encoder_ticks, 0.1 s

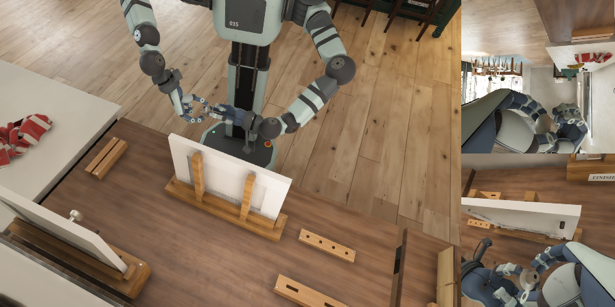R joints 123 27 46 89 20 -39 38, 534 -35 333, -38 82 -43, 61 -12 -78, 35, tips 12 15 104, 20 63 105, 5 63 105, -9 35 48. L joints 84 33 58 80 -42 -47 147, 528 -18 325, 38 -82 43, 70 56 45, 25, tips 13 -21 104, 20 -58 105, 6 -58 105, -8 -35 48. Torso joints 815. Base. Camera 1141 186 1007, -57 -12 -81, -25 97 4
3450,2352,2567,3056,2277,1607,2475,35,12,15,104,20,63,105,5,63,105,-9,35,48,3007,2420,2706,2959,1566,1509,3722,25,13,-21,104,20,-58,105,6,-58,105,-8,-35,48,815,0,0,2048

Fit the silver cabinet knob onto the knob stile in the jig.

3460,2361,2552,3028,2280,1569,2456,39,12,13,104,19,65,105,5,65,105,-9,34,53,3007,2420,2705,2960,1566,1510,3722,10,14,-34,101,19,-52,103,5,-50,103,-8,-35,48,815,0,0,2048
